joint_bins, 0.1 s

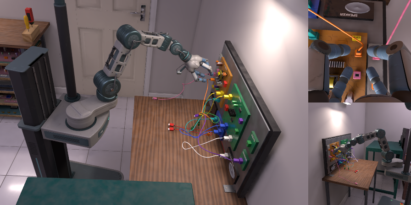R joints -54 12 19 97 25 14 -36, 668 412 281, 78 16 -60, 24 82 52, 54, tips 0 -38 157, 34 0 157, 0 35 158, -35 0 158. Torso joints 580. Base. Camera 528 -918 1068, -9 78 -62, 98 18 9

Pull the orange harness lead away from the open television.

117 137 116 136 132 135 131 155 128 129 128 128 128 128 128 128 128 128 128 128 128 128 128 128
